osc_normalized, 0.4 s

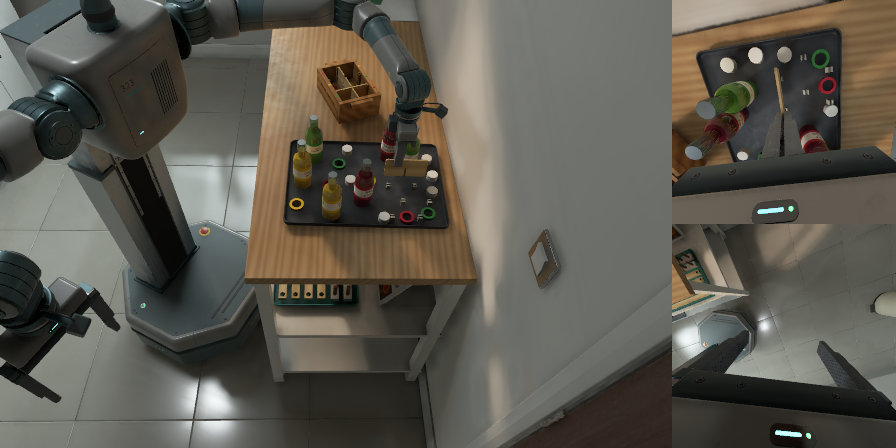R 415 -551 1151, 0 0 -100, 0 -100 0, 128. L 678 304 982, 1 0 -100, 44 -90 0, 3. Base. Camera 903 -629 1941, -24 54 -80, 89 45 4

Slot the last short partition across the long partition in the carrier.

[0.000, 0.000, 0.000, 0.000, 0.000, 0.000, -1.00, -0.114, 0.101, 0.549, -0.003, 0.007, 0.022, 1.00, 0.000, 0.000, 0.000]
